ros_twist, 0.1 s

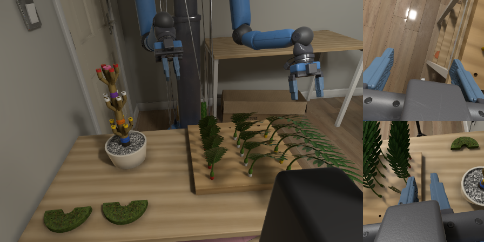R 572 -134 993, 79 5 -62, 7 -100 1, 24. L 554 383 855, 50 2 -87, 3 -100 0, 94. Base. Camera 1266 -165 1264, -84 6 -55, 11 99 -6

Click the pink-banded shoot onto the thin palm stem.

right_twist: {linear: {x: -0.007, y: 0.173, z: -0.154}, angular: {x: 0.02, y: -0.14, z: -0.47}}
right_gripper: {position: 0.024}
left_twist: {linear: {x: 0.000, y: 0.000, z: 0.000}, angular: {x: 0.00, y: 0.00, z: 0.00}}
left_gripper: {position: 0.094}
cmd_vel: {linear: {x: 0.000, y: 0.000}, angular: {z: 0.00}}
